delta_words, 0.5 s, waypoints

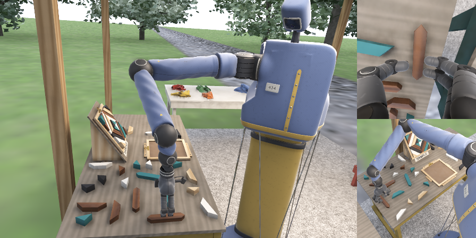R -11 764 896, 0 100 1, 18 1 -98, 32, tips 0 -28 158, 15 26 160, -15 26 160. Base. Camera 1659, 2 35 94, 100 -6 0

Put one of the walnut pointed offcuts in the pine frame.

R right 5 down 37 near 5 ccw 1 close 1t500500500i500500500m500500500 B500500500
